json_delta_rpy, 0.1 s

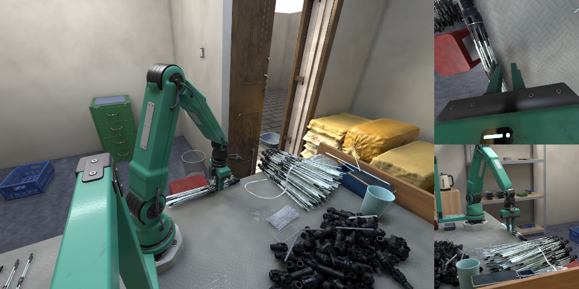R 304 147 54, 0 0 -100, 2 -100 0, 20. Camera 19 -437 615, 37 80 -47, 91 -42 0

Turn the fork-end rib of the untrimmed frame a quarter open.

{"arm": {"position": {"x": 0.0, "y": 0.1, "z": -2.2}}}
